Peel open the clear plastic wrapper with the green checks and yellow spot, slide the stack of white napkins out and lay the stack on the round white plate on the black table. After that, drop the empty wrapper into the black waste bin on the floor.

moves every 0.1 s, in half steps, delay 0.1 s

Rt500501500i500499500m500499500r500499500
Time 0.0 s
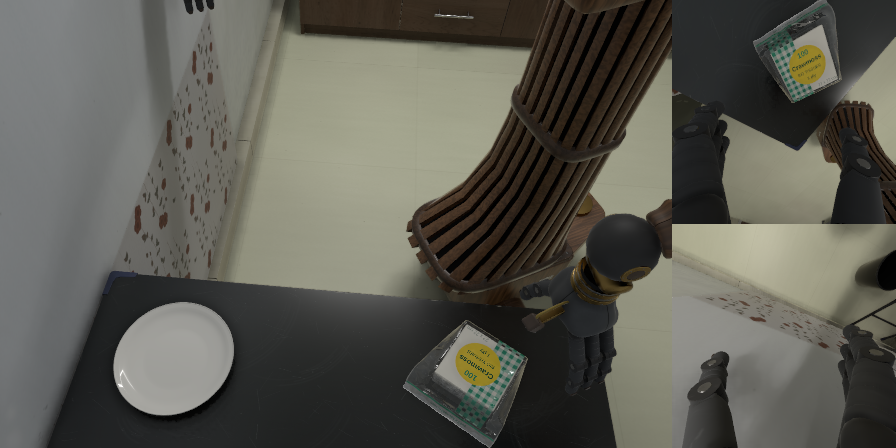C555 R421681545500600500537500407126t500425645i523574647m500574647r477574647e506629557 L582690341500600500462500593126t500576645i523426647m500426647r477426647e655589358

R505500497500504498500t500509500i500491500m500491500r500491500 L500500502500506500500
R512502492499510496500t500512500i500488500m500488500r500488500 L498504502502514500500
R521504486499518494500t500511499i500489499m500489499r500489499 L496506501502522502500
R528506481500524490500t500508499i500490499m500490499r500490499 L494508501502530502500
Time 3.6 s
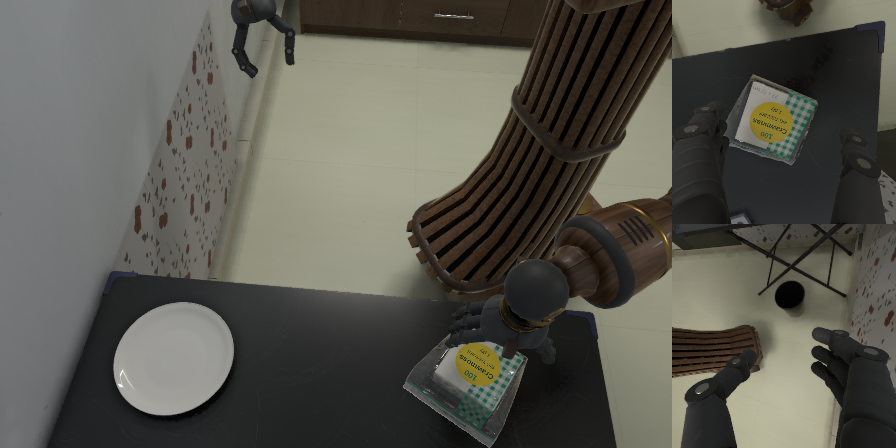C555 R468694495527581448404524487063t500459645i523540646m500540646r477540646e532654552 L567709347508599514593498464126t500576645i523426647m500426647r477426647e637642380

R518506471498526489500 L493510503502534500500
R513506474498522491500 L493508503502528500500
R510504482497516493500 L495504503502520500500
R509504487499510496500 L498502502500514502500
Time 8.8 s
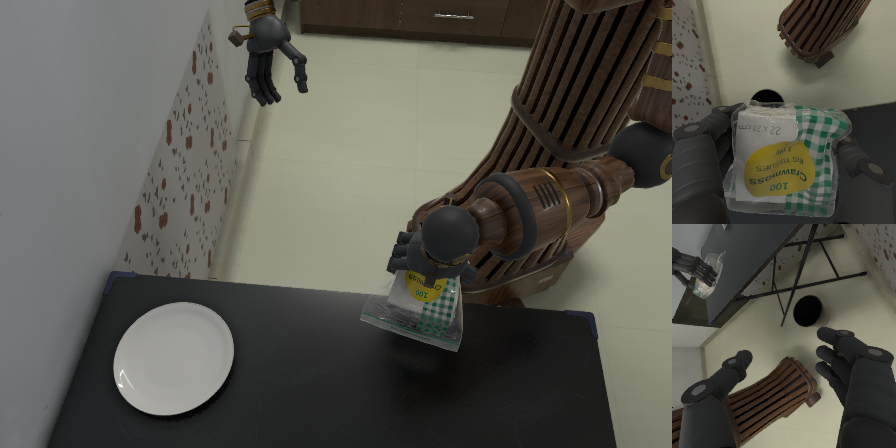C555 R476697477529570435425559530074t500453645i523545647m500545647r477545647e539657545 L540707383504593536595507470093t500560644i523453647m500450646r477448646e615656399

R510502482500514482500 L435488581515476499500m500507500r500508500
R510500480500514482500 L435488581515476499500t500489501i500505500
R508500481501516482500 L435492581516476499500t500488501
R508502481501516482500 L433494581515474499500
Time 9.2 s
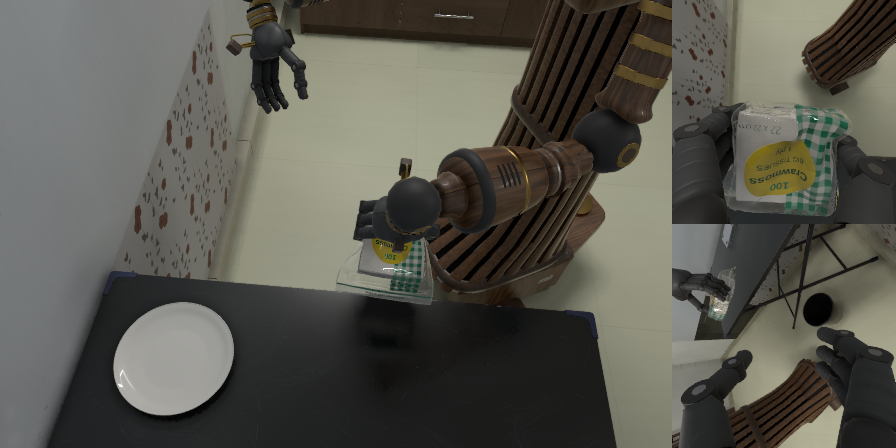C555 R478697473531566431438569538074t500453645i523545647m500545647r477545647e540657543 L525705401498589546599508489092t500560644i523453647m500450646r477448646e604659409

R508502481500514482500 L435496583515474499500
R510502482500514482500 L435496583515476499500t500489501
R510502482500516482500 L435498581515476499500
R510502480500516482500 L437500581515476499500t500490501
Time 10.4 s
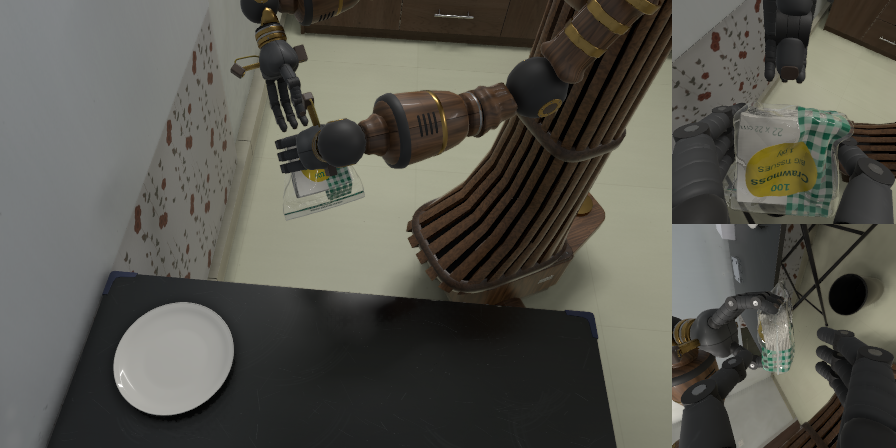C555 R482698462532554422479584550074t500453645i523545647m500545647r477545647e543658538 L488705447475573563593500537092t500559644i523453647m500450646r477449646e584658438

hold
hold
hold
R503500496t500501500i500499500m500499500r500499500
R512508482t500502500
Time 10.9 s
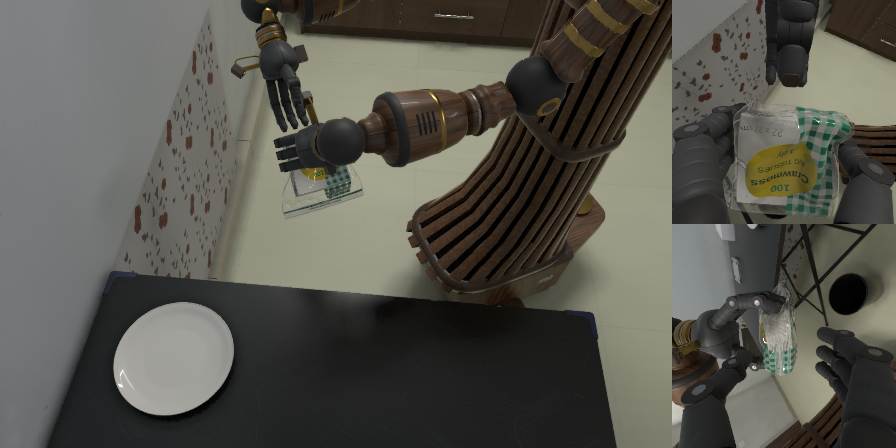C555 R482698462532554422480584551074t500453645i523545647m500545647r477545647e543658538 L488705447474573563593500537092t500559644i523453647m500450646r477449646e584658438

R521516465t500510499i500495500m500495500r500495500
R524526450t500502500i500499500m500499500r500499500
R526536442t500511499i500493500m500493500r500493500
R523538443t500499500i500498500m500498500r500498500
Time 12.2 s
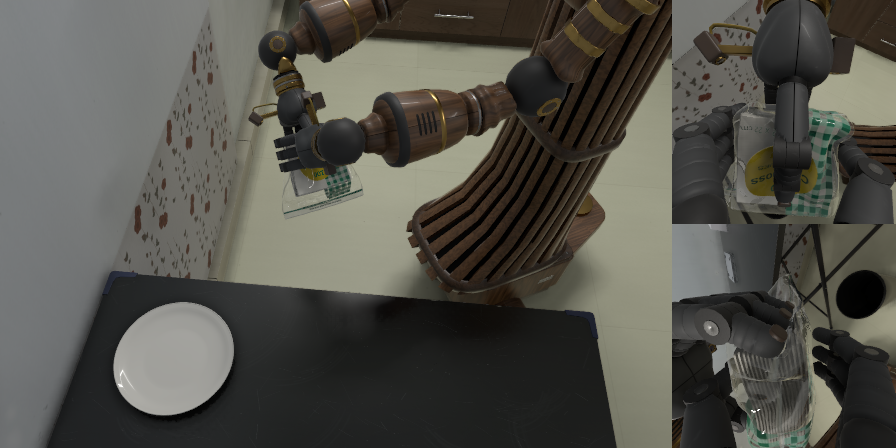C555 R491711442532554422480584551065t500458645i523540647m500540647r477540647e547656525 L488705447474573563593500537092t500559644i523453647m500450646r477449646e584658438

R504506491t500512500i500488500m500488500r500488500 Lt500481501
R503504494t500512500i500488500m500488500r500488500
Rt500502500i500499500m500499500r500499500 Lt500482501
R500500500t500505499i500497499m500497499r500497499 Lm500510500
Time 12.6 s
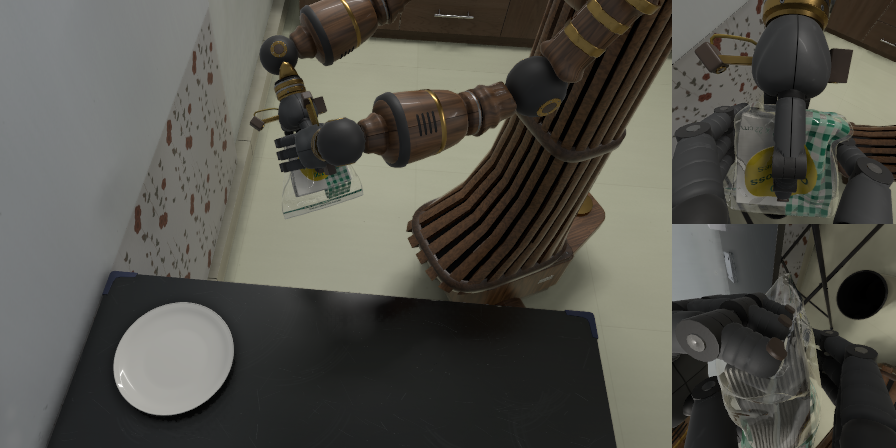C555 R492712440532554422480584551041t500469645i523528647m500528647r477528647e546656523 L488705447474573563593500537088t500557644i523455647m500451646r477450646e584658438

Rt500510498i500495499m500495499r500495499 Lr500512500
Rt500514496i500492498m500492498r500492498
Rr500493499
Rt500512497i500494499m500493499r500494499
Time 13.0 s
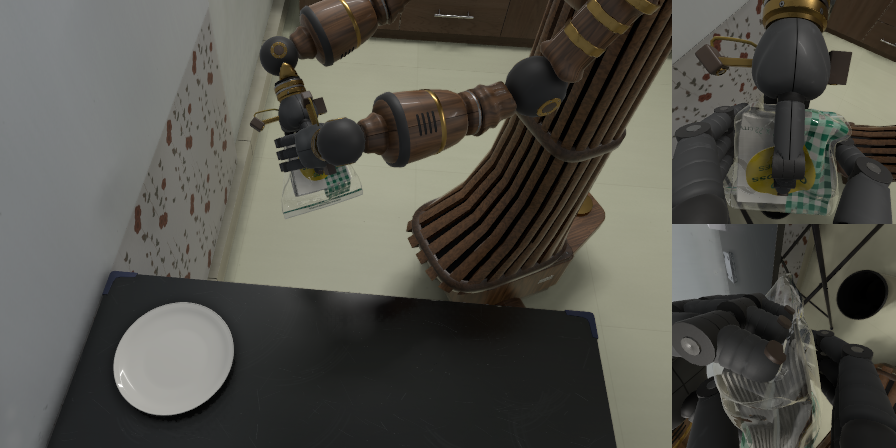C555 R492713440532555422480584551031t500475644i523524646m500525646r477524646e546656523 L488705447474573563593500537087t500556645i523455647m500451646r477450646e584658438

Ri500494499r500494499 Lt500484500r500511500
hold
Ri500493499m500493499r500493499
Rt500511497 Lt500485500
Lt500486501
Ri500493498m500493498r500493498 Lm500509500
Rm500492498 Lr500510500
Lt500486501i500506500
hold
R499496504m500493498 Lt500486501
R498494508
R496492511
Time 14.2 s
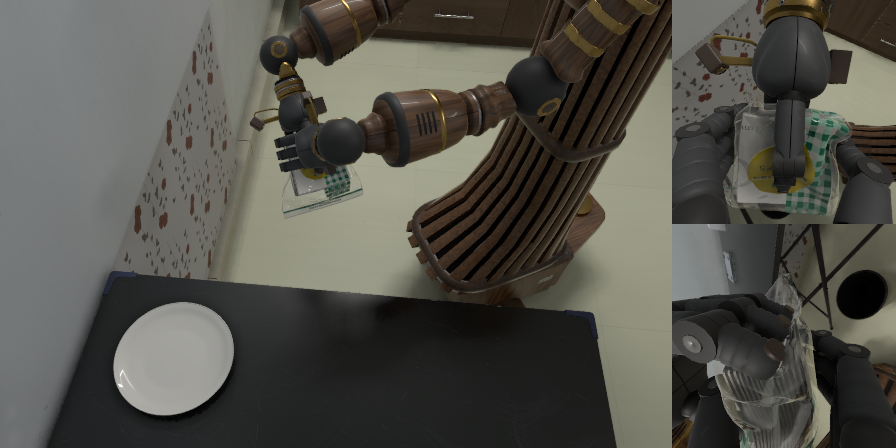C555 R492712440532555422480584551029t500476644i523523646m500523647r477523646e546656523 L488704447474573563593500537088t500557645i523455647m500451646r477450646e584658438

R495490513t500512496
R493488515
R493488517 Lt500484500i500507499r500511500
R493486517 Lm500510500
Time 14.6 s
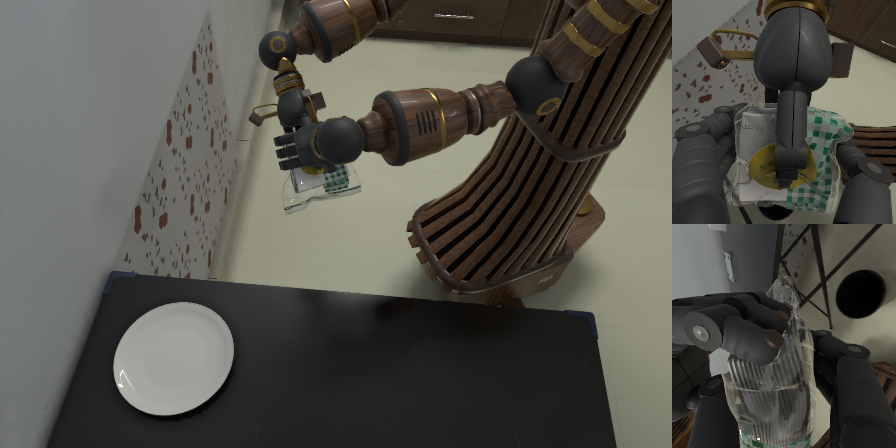C555 R491711443532555422480584551029t500476644i523523646m500523647r477523646e547656525 L488704448474573564593500537088t500557645i523454647m500451646r477450646e584658438

R493486517
Lt500483501i500508500
R494492509
Lt500484501
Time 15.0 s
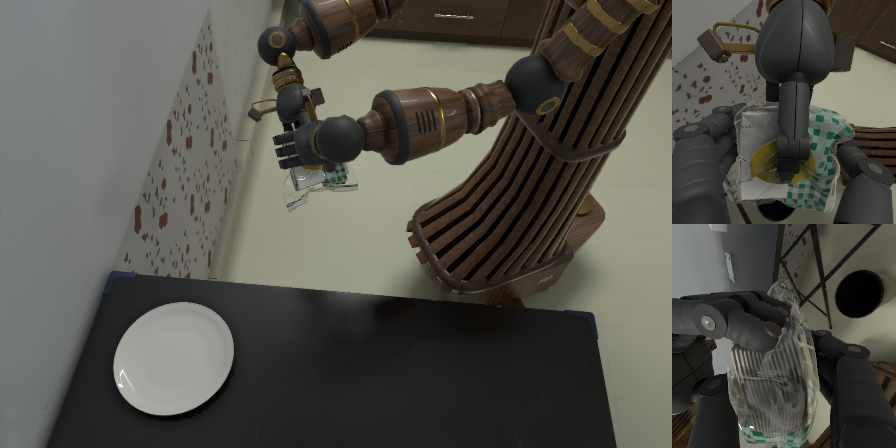C555 R491710444532554422480584551030t500476644i523522646m500523647r477523646e547657526 L488704448474572564593500537089t500558644i523454646m500451646r477451646e584658439

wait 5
R494490511
R491488515
R491488517
R491486517
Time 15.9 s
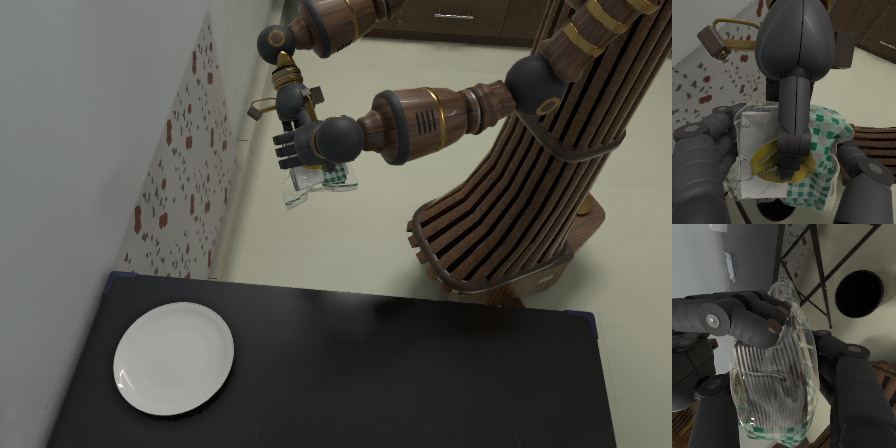C555 R490709445532554422480584551030t500476644i523522646m500524647r477523647e547657526 L488704448474572564593500537089t500558644i523453646m500451646r477451646e584658439

R491486517
R493488515
R494490511
R494492509
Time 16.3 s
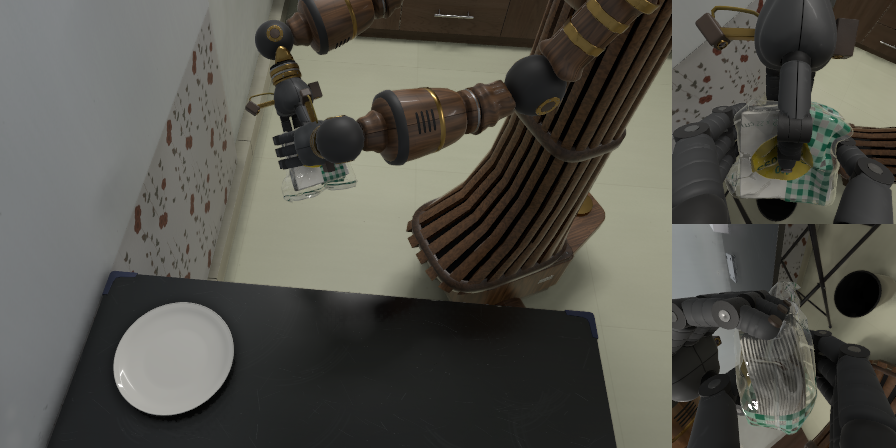C555 R490708447532555422480584551030t500476644i523522646m500523647r477523647e547657528 L488704448474572564593500537089t500558644i523453646m500451646r477451646e584658439

hold
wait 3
R497496504 Lt500485501i500507500m500508500r500508500
R498498500 Lt500495503i500497502m500499502r500499502
R498500498 Lt500508502i500488501m500490501r500487501
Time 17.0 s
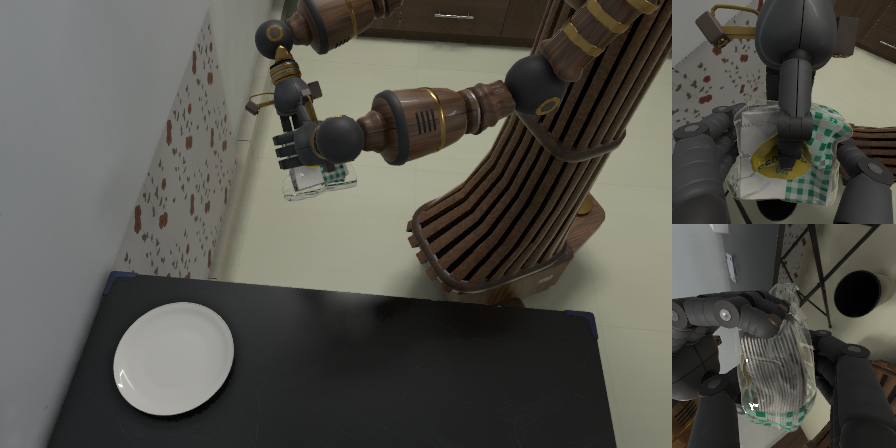C555 R490708447532554422480584551030t500476644i523522646m500523647r477523647e547657528 L488704448474573564593500537090t500558644i523453647m500451646r477450646e584658439

R501500496 Lt500511501i500484500m500486500r500482500
R500500498 Lt500509500i500484499m500485499r500483499
R502500498 Lt500508499i500485498m500486499r500490499
Lt500508498i500492499m500493499r500497499
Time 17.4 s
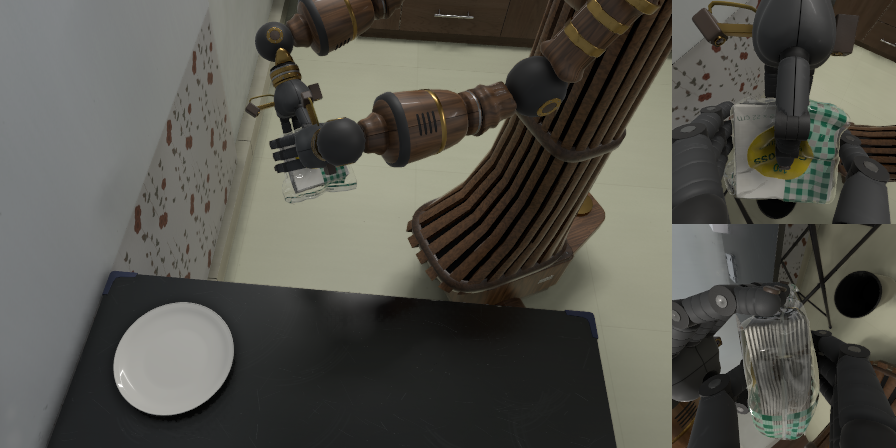C555 R490709446532555422480584551028t500476644i523522646m500523647r477522646e546657527 L488705447474573563593500537121t500570645i523432647m500432647r477430647e584658438

Lt500504499i500498500m500498500
Lt500499500
hold
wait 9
R500502500 Lt500498500i500501500m500501500r500502500
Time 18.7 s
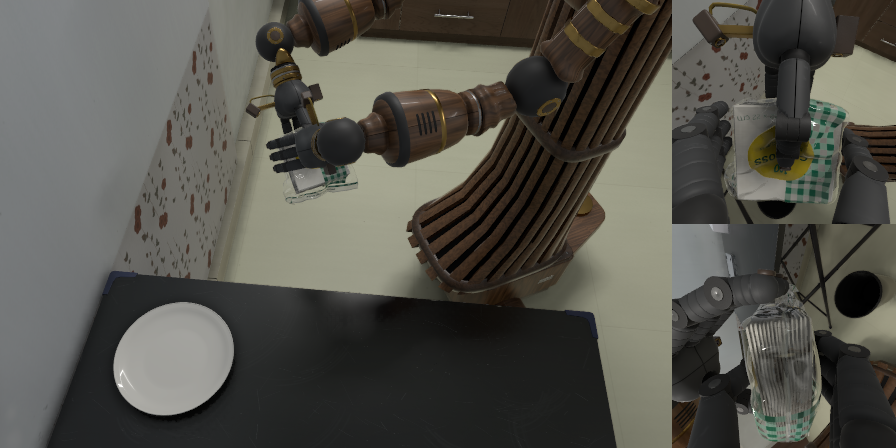C555 R490709446532555422480584551028t500477644i523522646m500523647r477522646e547657527 L488704447474573563593500537124t500572645i523430647m500430647r477430646e584658438

R500506498 Lt500489500i500510500m500510500r500511500
R501506496 Lt500488500i500511500m500512500r500513500
R503504496 Lt500489500i500511499m500511499r500512500
R502500498 Lt500492500i500510499m500511499r500512500
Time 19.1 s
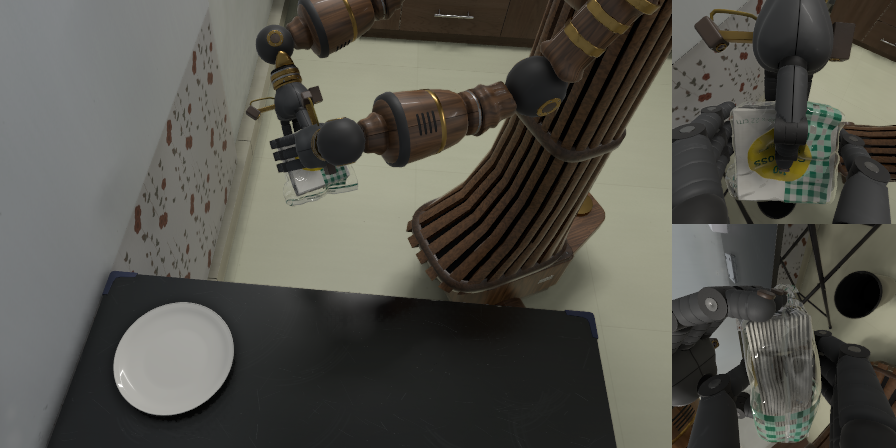C555 R490710445532554422480584551028t500477644i523522646m500523647r477522646e546657527 L488705447474573563593500537104t500562645i523441647m500441647r477442646e584658438

Lt500493500i500511500m500512500r500511500
Lt500500501i500502500m500502500r500503500
Lt500492502i500504501m500505501r500506501
Lt500485502i500508501m500508501r500510501
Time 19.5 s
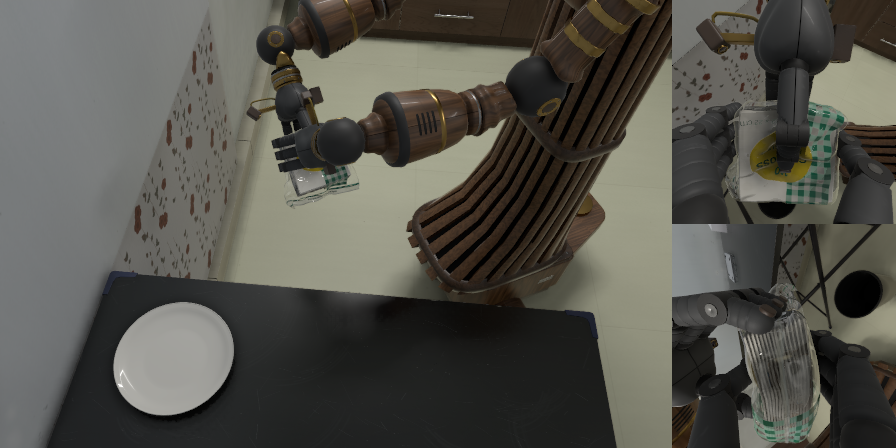C555 R490710445532555422480584551028t500477644i523522646m500523647r477522646e546657527 L488704447474573563593501537101t500563644i523446646m500445646r477445646e584658438

Lt500483502m500510501
Lt500484501i500509500m500510500r500511500
Lr500511500
Lt500486500i500507500m500509500
Lt500485500i500508500m500509500r500511500
Lm500510500r500512500
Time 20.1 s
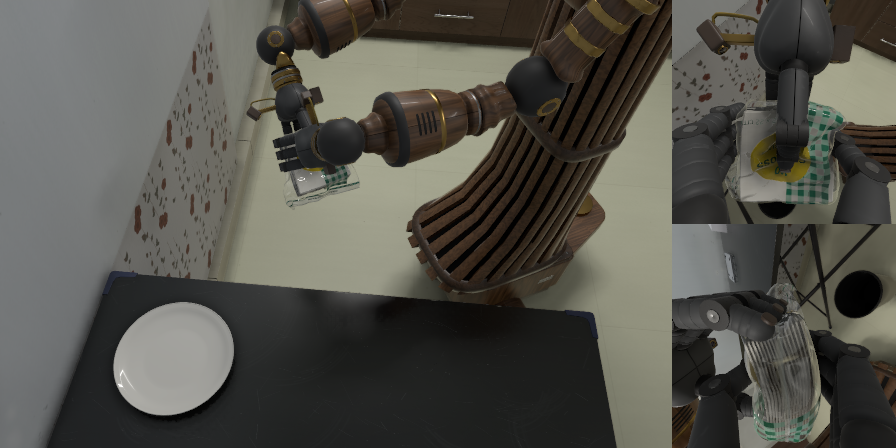C555 R490710445532554422480584551028t500477644i523522646m500523647r477522646e546657527 L488704447474573563593501537090t500557645i523450647m500449647r477449646e584658438

Lt500485500i500508500
Li500508500m500510500r500512500
Lt500485500i500509500m500511500r500513500
R499496504
R497492507 Lt500485500
R494490511
R493488513 Lt500484500r500513500
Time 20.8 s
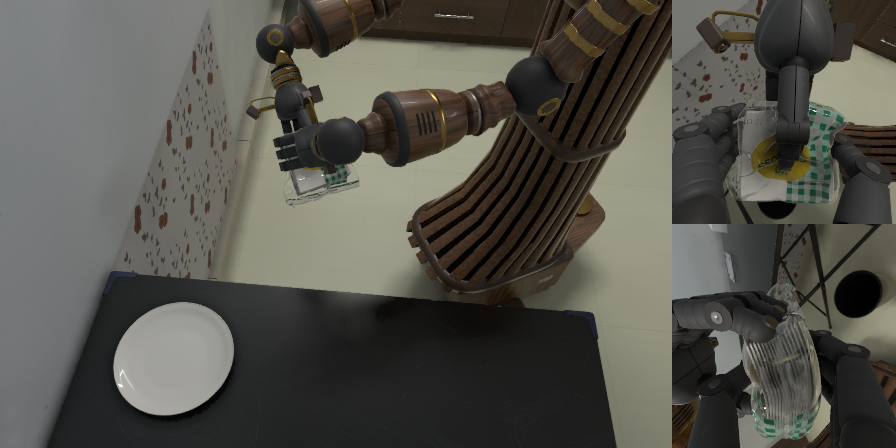C555 R490709446532554422480584551029t500477644i523523646m500523647r477522646e546657527 L488704447474573563593501537088t500556645i523452647m500451646r477450646e584658438

R493488515 Li500509500m500511500
R493486517
R493486517
R493486517
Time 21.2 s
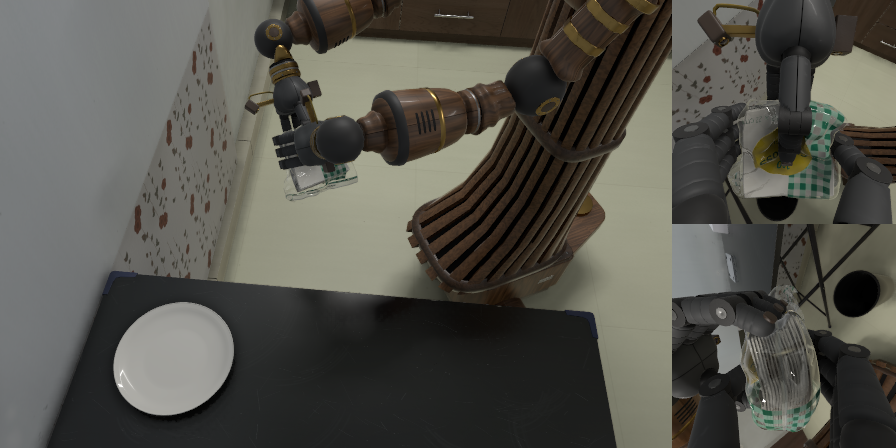C555 R489708448532555422480584551029t500476644i523523646m500524647r477523647e546657528 L488703448474572564593501537088t500556645i523452647m500451647r477451647e584658438

R491486517
R491486517
hold
R494490509
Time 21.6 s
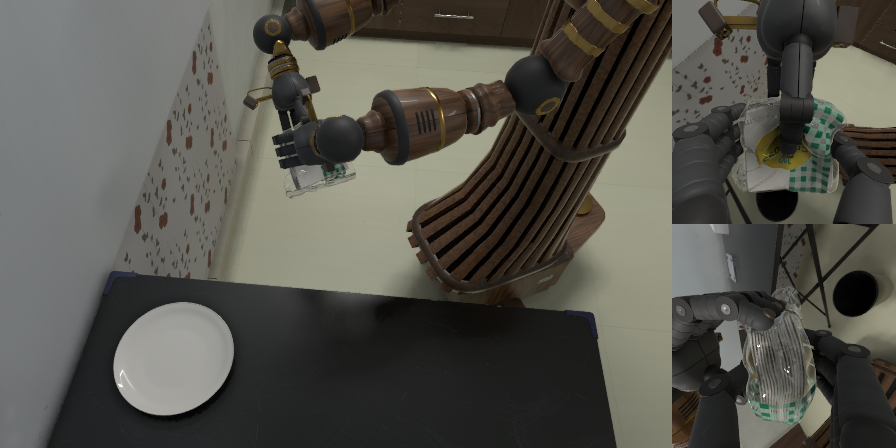C555 R488707450532555422480584551030t500476644i523523646m500525647r477524647e546658530 L487703448474572564593501537088t500557645i523452647m500452647r477452647e584657439

hold
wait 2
L500498500500500500500
hold
hold
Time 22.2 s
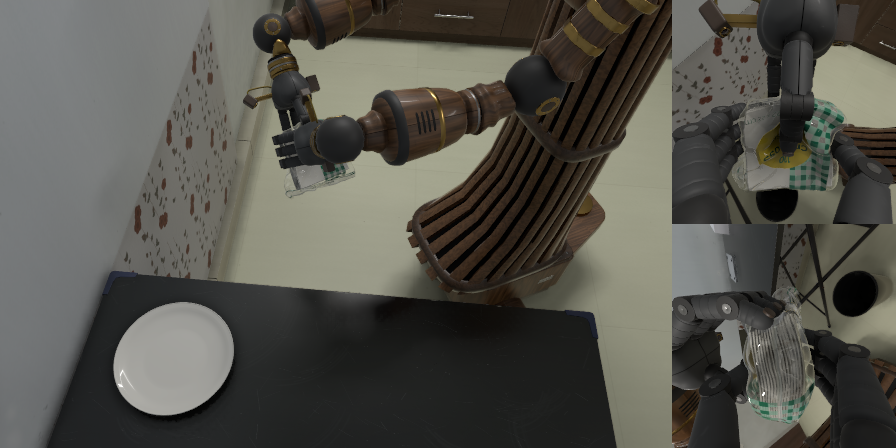C555 R488707450532554422480584551030t500477644i523523646m500525647r477524647e546658530 L487703448474572564593500537087t500557645i523452647m500452647r477452647e584657439

Lt500482501m500510500
hold
L500500500500500500500i500510500
Lr500511500
Lm500510500
hold
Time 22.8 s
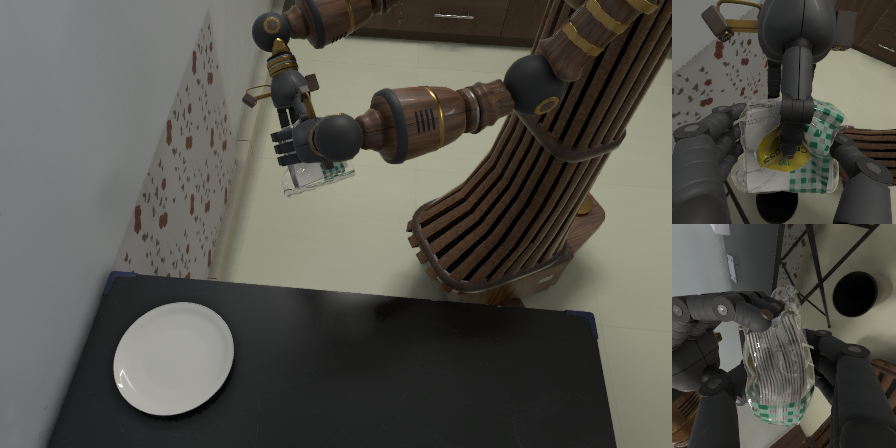C555 R488706450532554422480584551030t500477644i523523646m500525647r477524647e546658530 L487702449474571565593500537086t500556645i523453647m500452647r477453647e583657439

hold
R500498500 Lt500487502i500505501m500505501r500506501
R501500496 Lt500502503i500491502m500492502r500492502
R503502494 Lt500511502i500479501m500484501r500484501
R503504494 L502502498t500513500i500483500m500480499r500481499
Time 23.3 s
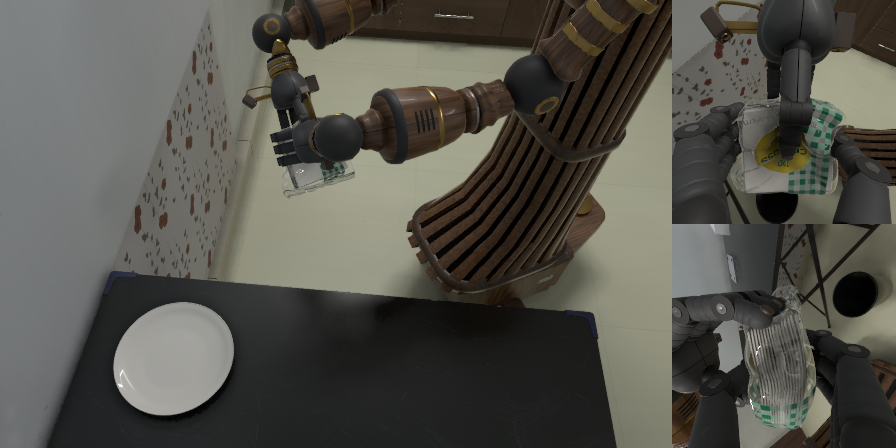C555 R488707450532555422480584551030t500477644i523523646m500525647r477524647e546658530 L487702449474572565593500537097t500561646i523446648m500446648r477447648e584657439

R505502495 Lt500511499i500485498m500484498r500485498
R503500496 Lt500509497i500493498m500491498
Lt500505499m500497499
R502500500 Lt500501500
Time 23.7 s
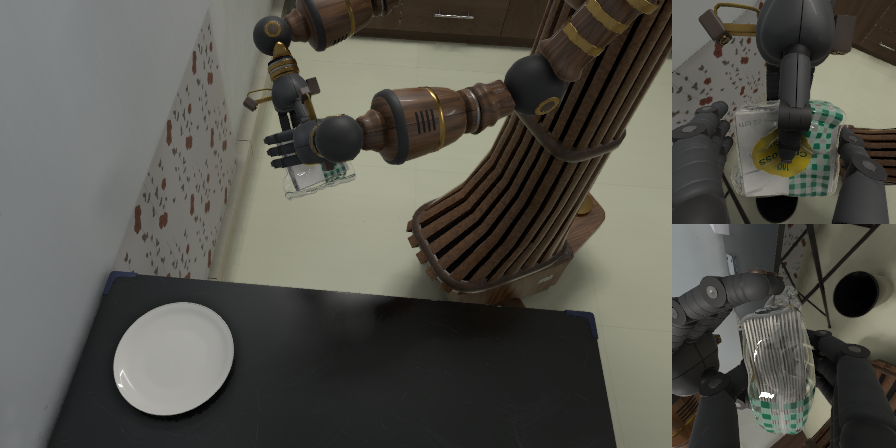C555 R488707449532555422480584551029t500477644i523522646m500524647r477524646e546657529 L487703448474572565593500537126t500574645i523429647m500429646r477430647e584657439

R502500500
hold
L503502494498500500500
L508508489496500497500
L508510491
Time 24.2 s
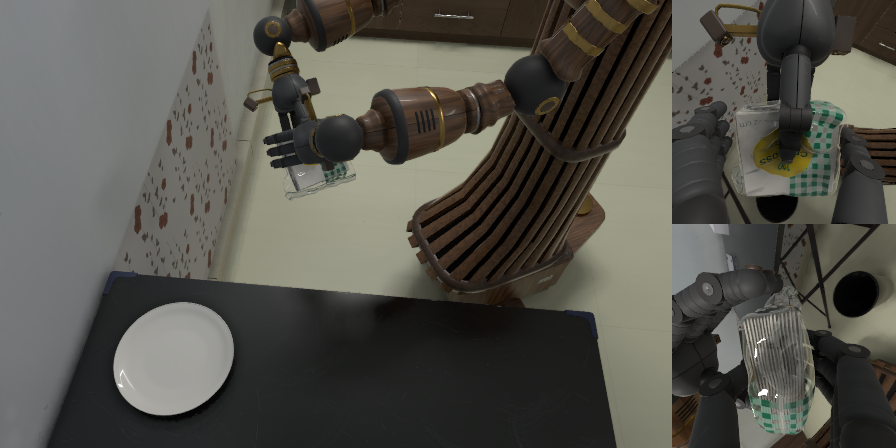C555 R488707449532555422480584551029t500477644i523522646m500524647r477523646e546658529 L487703448474572564593501537126t500573645i523429646m500429646r477429647e584657438

hold
L502500498
hold
hold
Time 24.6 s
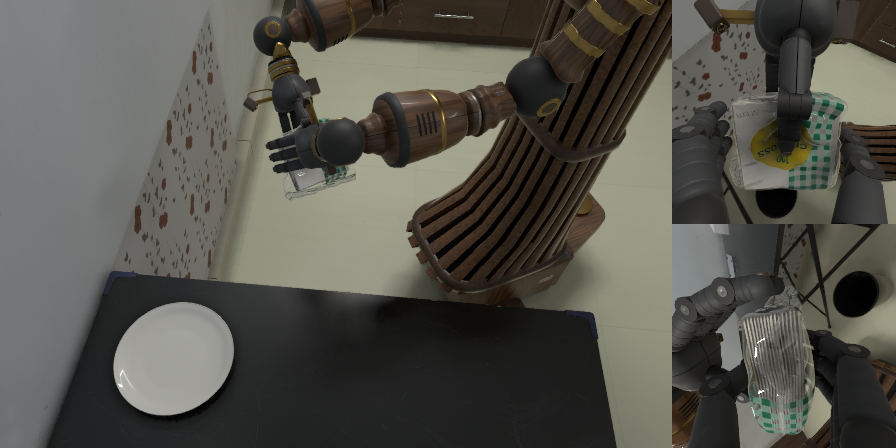C555 R488707449532555422480584551029t500477644i523522646m500524647r477523646e546658529 L488704447475573563593500537126t500573645i523429646m500429646r477429647e584658438

hold
L501494496
L504486491
L510478480
L514472472500500502500
